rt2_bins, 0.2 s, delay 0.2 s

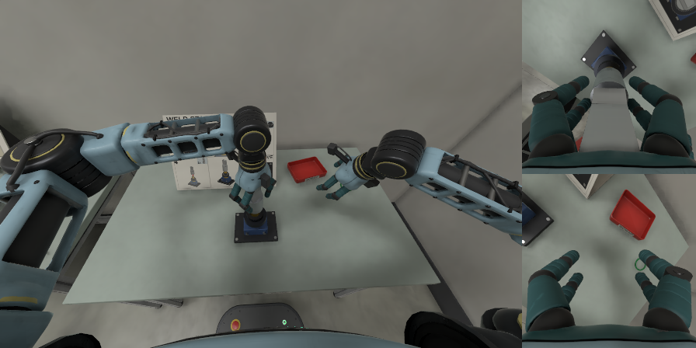R 451 -240 198, 46 9 -88, 67 -69 28, 79, tips 19 -48 131, 19 48 131, -19 48 131, -19 -48 131. L 402 1 197, 0 0 -100, 69 -73 0, 52, tips 18 34 131, 19 -34 130, -19 -34 131, -19 34 131. Base. Camera 131 -5 606, 66 -3 -75, -5 -100 0

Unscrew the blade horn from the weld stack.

0 128 128 128 128 128 128 73 128 128 128 128 128 128 128 128 128 128 128 128 127 129 128 128 128 135 189 128 118 128 128 139 129 128 138 128 128 118 128 128 128 128
